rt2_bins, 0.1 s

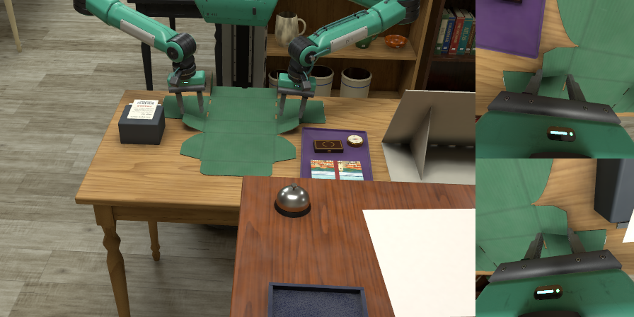R 591 -59 50, -1 11 -99, 10 -99 -11, 50. L 559 251 50, 2 -12 -99, 11 -99 12, 50. Base. Camera 2074 331 954, -80 -13 -58, -16 99 0

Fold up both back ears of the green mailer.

0 128 125 119 134 129 129 139 128 130 119 121 127 128 140 128 128 128
